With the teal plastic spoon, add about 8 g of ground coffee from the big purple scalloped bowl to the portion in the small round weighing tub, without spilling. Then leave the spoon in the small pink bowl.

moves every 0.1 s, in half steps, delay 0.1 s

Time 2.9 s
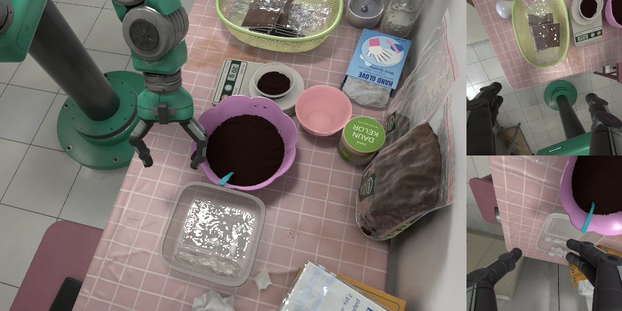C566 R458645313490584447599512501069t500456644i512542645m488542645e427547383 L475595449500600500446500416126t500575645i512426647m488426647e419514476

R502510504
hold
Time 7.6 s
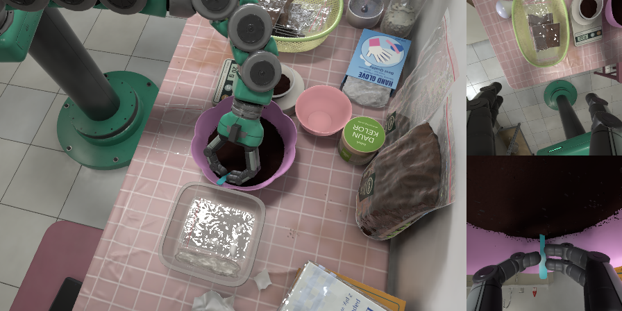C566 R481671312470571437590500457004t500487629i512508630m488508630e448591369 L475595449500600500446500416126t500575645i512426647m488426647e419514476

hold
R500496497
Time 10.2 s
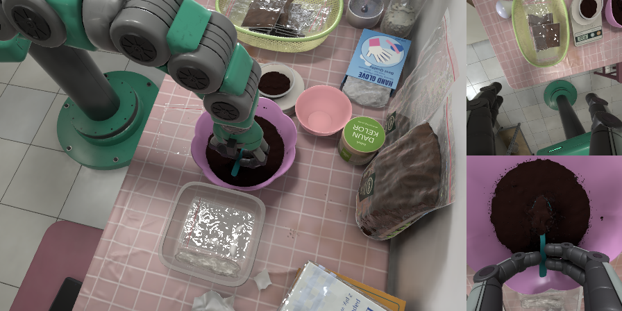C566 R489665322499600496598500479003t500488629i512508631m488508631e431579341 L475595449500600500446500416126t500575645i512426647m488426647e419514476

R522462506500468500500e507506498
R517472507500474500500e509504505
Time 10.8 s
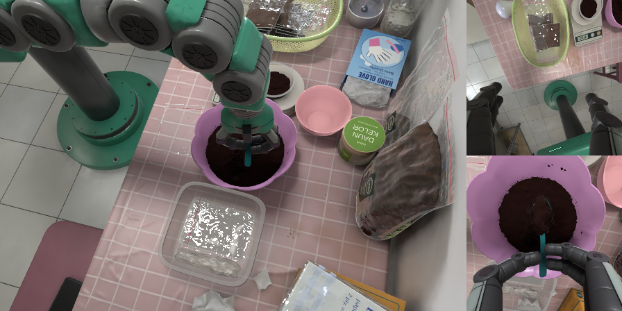C566 R493658324500600495600500500003t500488629i512508631m488508631e433580342 L475595449500600500446500416126t500575645i512426647m488426647e419514476

R500498500
Rt500502500i500496497
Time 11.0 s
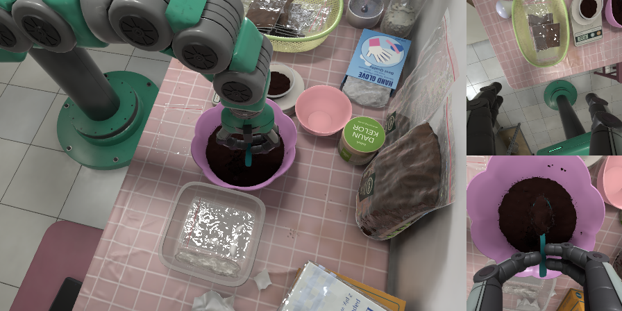C566 R493658324500600495600500501003t500488629i512508631m488508631e433580342 L475595449500600500446500416126t500575645i512426647m488426647e419514476

hold
hold
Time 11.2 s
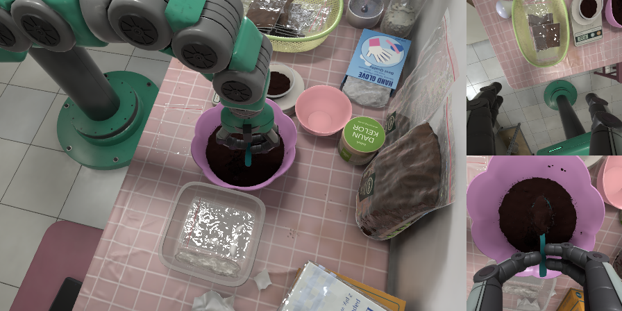C566 R493658324500600495600500500004t500487630i512508631m488508631e433580342 L475595449500600500446500416126t500575645i512426647m488426647e419514476

hold
hold
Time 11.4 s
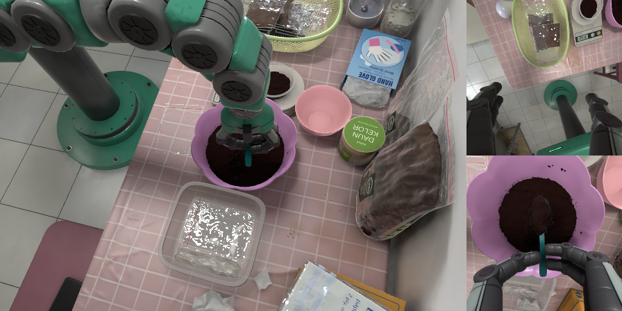C566 R493658324500600495600500500004t500487630i512507631m488508631e433580342 L475595449500600500446500416126t500575645i512426647m488426647e419514476

hold
hold
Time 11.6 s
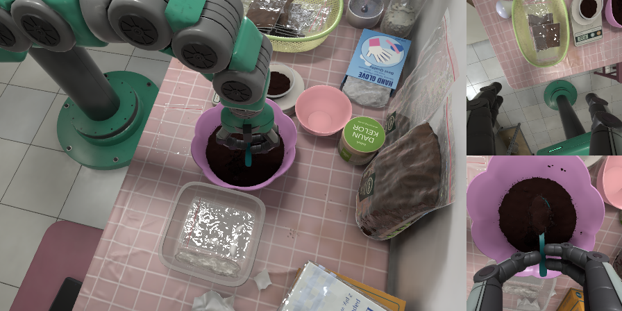C566 R493658324500600495600500500004t500487630i512507630m488508631e433580342 L475595449500600500446500416126t500575645i512426647m488426647e419514476

hold
hold
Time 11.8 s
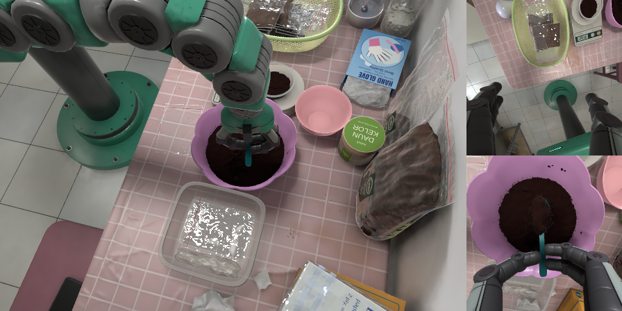C566 R493658324500600495600500500004t500487630i512507630m488508631e433580342 L475595449500600500446500416126t500575645i512426647m488426647e419514476

hold
R500502500e503480508
Re508466515
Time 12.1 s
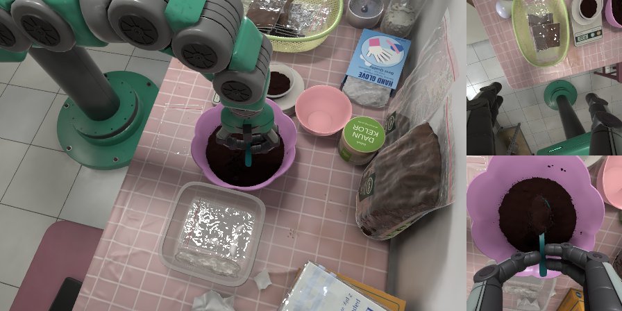C566 R493658324500600495600500500004t500487630i512507630m488508631e433579342 L475595449500600500446500416126t500575645i512426647m488426647e419514476

Re509464516
R500500500t500503498i500498499m500498499e509468516
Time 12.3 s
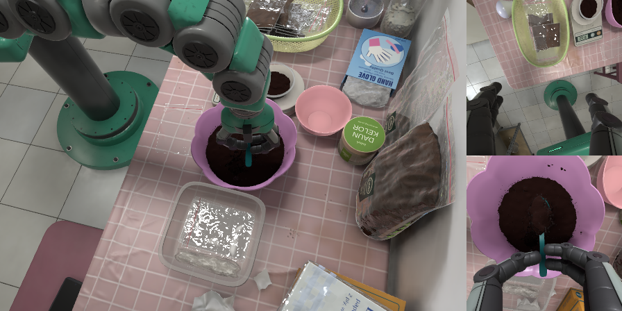C566 R493658324500600495600500500004t500487630i512507630m488508631e434575344 L475595449500600500446500416126t500575645i512426647m488426647e419514476

Re511468518
Re511472518
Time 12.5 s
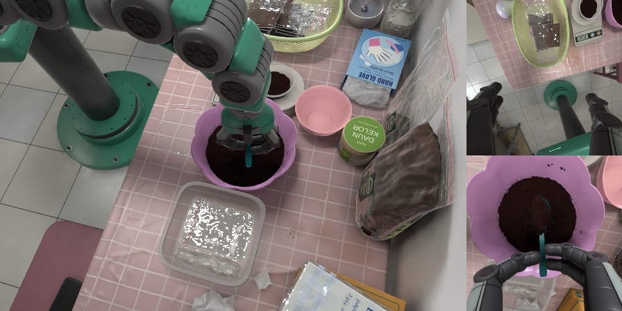C566 R493658323500600495600500500004t500487630i512508631m488508631e435571345 L475595449500600500446500416126t500575645i512426647m488426647e419514476

Re511476518
Re511478515
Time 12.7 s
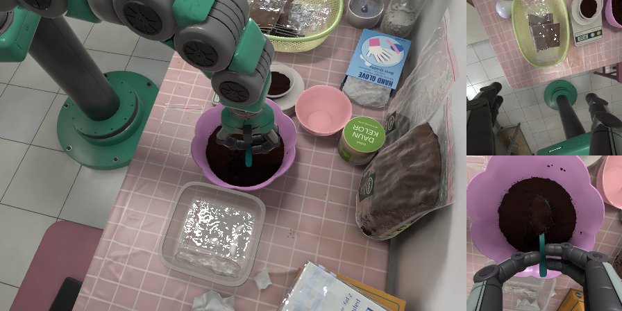C566 R493658323500600495600500500004t500487630i512508631m488508631e437569347 L475595449500600500446500416126t500575645i512426647m488426647e419514476

Re511480515
hold
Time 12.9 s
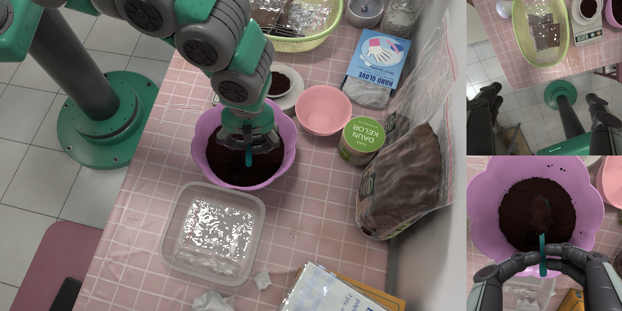C566 R493658324500600495600500500004t500487630i512508631m488508631e438567348 L475595449500600500446500416126t500575645i512426647m488426647e419514476

Re509484514
hold
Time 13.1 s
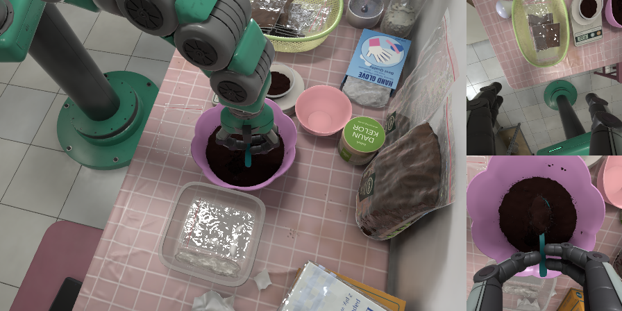C566 R493658323500600495600500500004t500487630i512508631m488508631e439565349 L475595449500600500446500416126t500575645i512426647m488426647e419514476

Re509486514
hold
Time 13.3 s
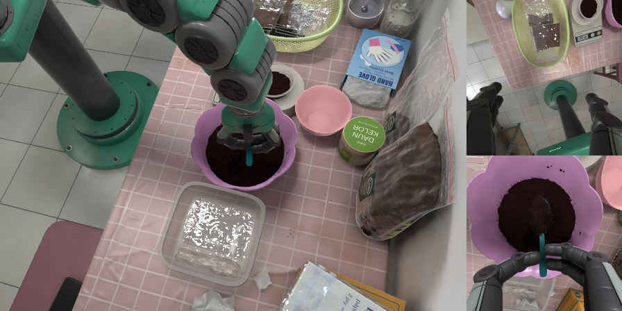C566 R493658323500600495600500500004t500487630i512508631m488508631e440564350 L475595449500600500446500416126t500575645i512426647m488426647e419514476

Re508490512
hold
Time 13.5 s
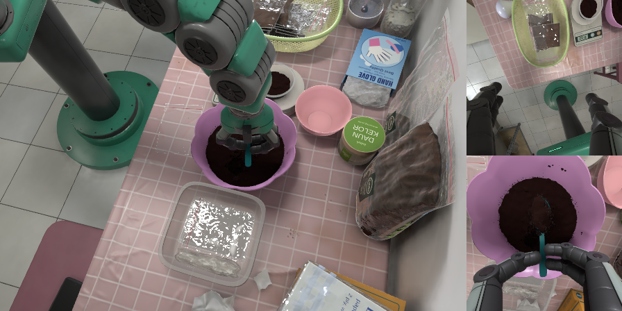C566 R493658323500600495600500500004t500487630i512508631m488508631e440563351 L475595449500600500446500416126t500575645i512426647m488426647e419514475

hold
R501498499e506492508
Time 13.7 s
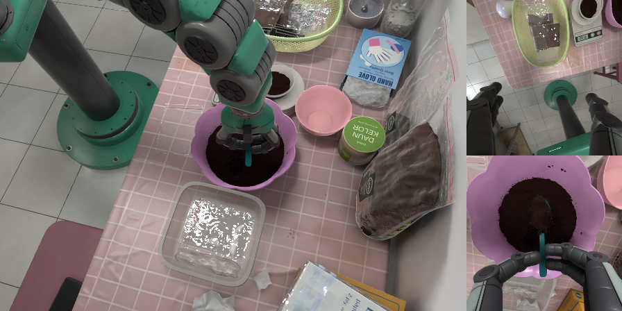C566 R493658323500600495600500500004t500487630i512508631m488508631e441563351 L475595449500600500446500416126t500575645i512426647m488426647e419514475

hold
R500500503 L500500500
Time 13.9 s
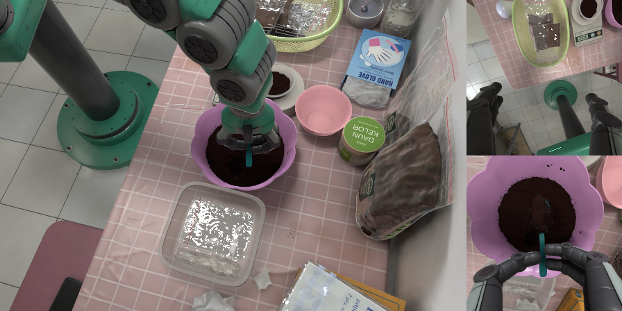C566 R494658324500600495600500500004t500487630i512508631m488508631e442562352 L475595449500600500446500416126t500575645i512426647m488426647e419514476

hold
R499500501e505496510 L500500500
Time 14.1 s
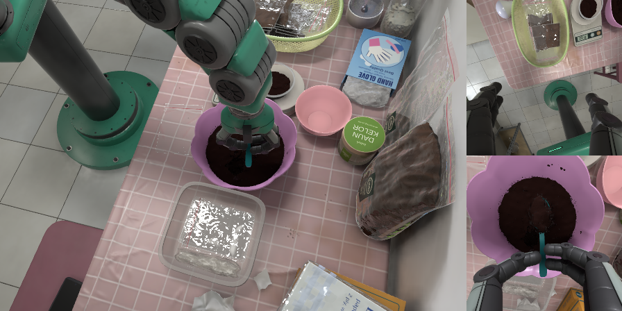C566 R493658324500600495600500500004t500487630i512508631m488508631e442562352 L475595449500600500446500416126t500575645i512426647m488426647e419514475

Re505496512
R505502507499496499500 L500500500
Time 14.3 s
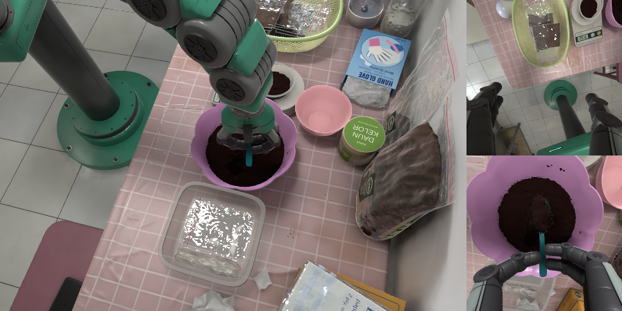C566 R493658324500600495600500501004t500487630i512508631m488508631e442562353 L475595449500600500446500416126t500575645i512426647m488426647e419514476

R511500512499490499500
R518500522499480499500
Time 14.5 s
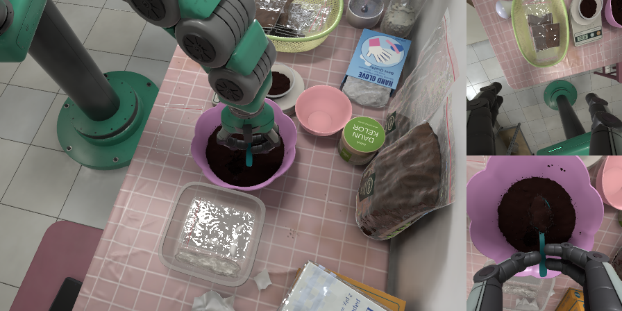C566 R494658325501600495600499504004t500487630i512508631m488508631e442562354 L475595449500600500446500416126t500575645i512426647m488426647e419514475

R527500530498472496500 L500500500
R533498535500466494500
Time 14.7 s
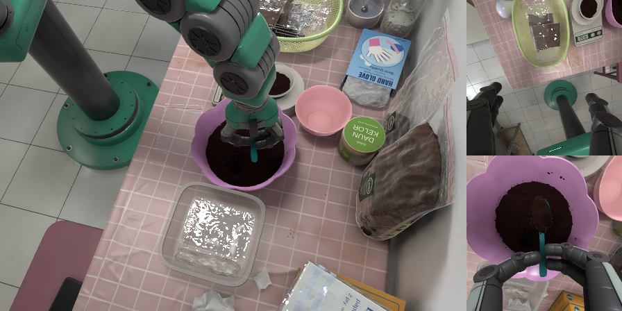C566 R497658328503600494599498514004t500487630i512508631m488508631e444562357 L475595449500600500446500416126t500575645i512426647m488426647e419514476

R536498538500464494500
R536498540501462493500 L500500500
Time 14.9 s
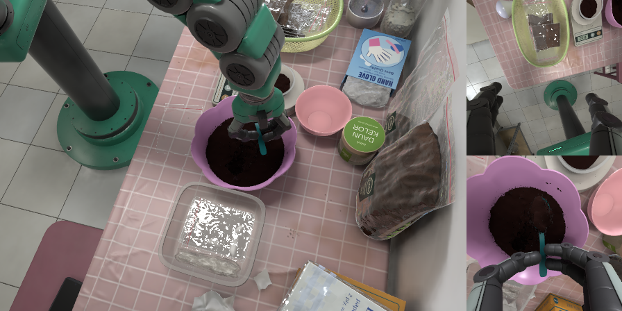C566 R501657332505600495596496527004t500487630i512508631m488508631e445562359 L475595449500600500446500416126t500575645i512426647m488426647e419514475

R537498543500462492500
R537498543498462493500
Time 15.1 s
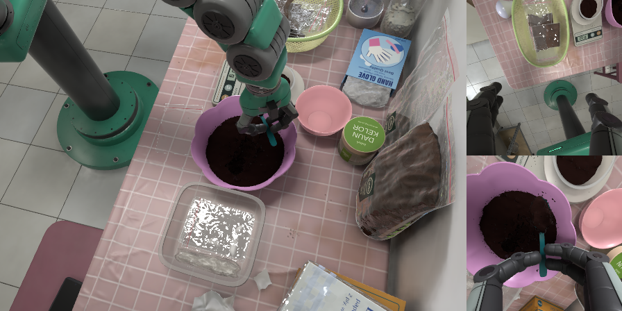C566 R505657336509600496591494540004t500487630i512508631m488508631e446562361 L475595449500600500446500416126t500575645i512426647m488426647e419514475

R535498545500462494500
R532498545500462494500
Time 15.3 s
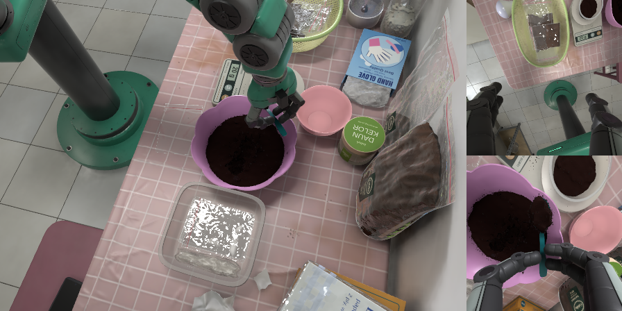C566 R509657341511599497584492553004t500487630i512508631m488508631e447562364 L475595449500600500446500416126t500575645i512426647m488426647e419514475

R532496545501462493500
R531496546501462493500
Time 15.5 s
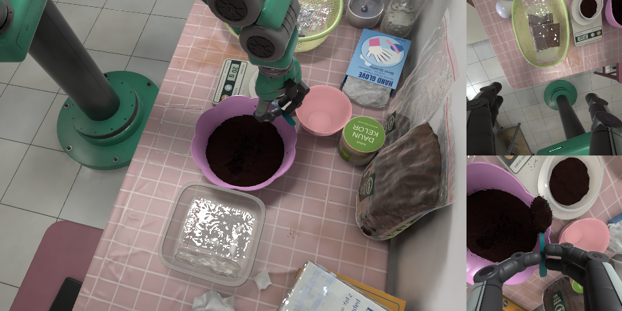C566 R513657346514599498576490564004t500487630i512508631m488508631e448562366 L475595449500600500446500416126t500575645i512426647m488426647e419514475

R530498548500462494500
R528498549498464493500
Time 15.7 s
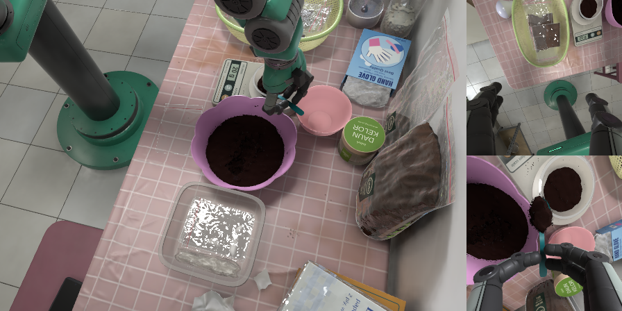C566 R516656351516599500566489575004t500487630i512508631m488508631e449563368 L475595449500600500446500416126t500575645i512426647m488426647e419514475

R527498548498464490500
R521496543496466486500
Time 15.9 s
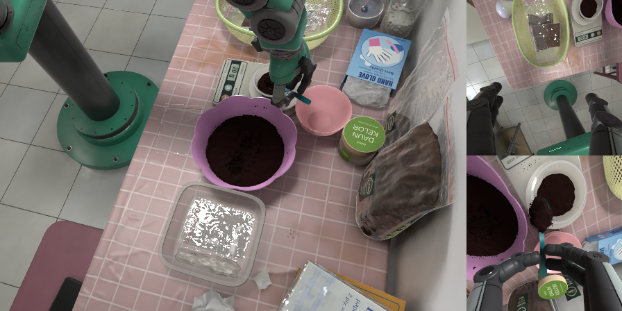C566 R519656356519598502555488583004t500487630i512508631m488508631e450563371 L475596449500600500446500416126t500575645i512426647m488426647e419514475

R515494537492470482500
R510490533490472478500
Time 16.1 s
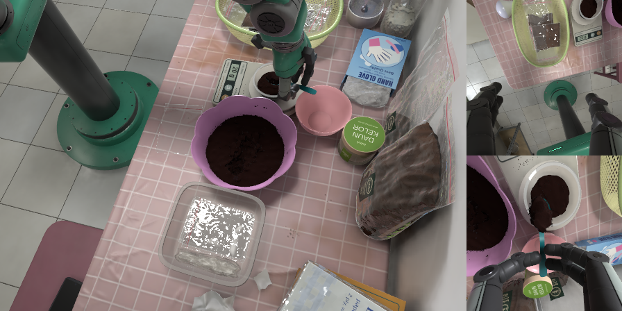C566 R521656360525597502544487589004t500487630i512508631m488508631e448560374 L475595449500600500446500416126t500575645i512426647m488426647e419514475

R509492532489474477500
R506494529489474474500
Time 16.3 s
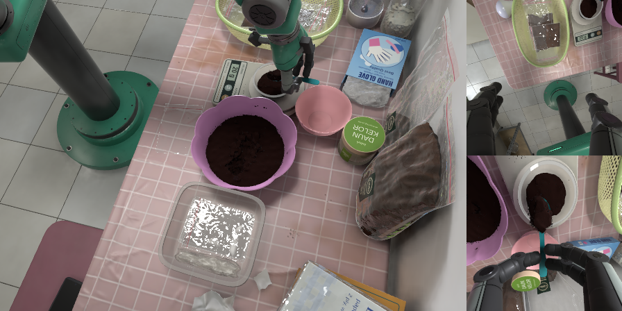C566 R522655364533594501534487593004t500487630i512508631m488508631e446557377 L475595449500600500446500416126t500575645i512426647m488426647e419514476

R502492531489476474500
R497492527490480472500
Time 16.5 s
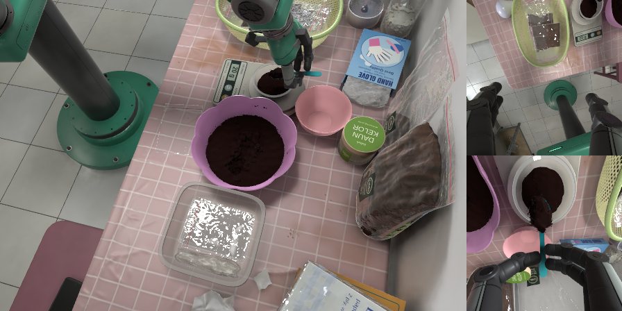C566 R523654367542591500524489596004t500487630i512508631m488508631e443554379 L475595449500600500446500416126t500575645i512426647m488426647e419514475

R497490521488484471500
R492490512488490468500t500504497i500499499
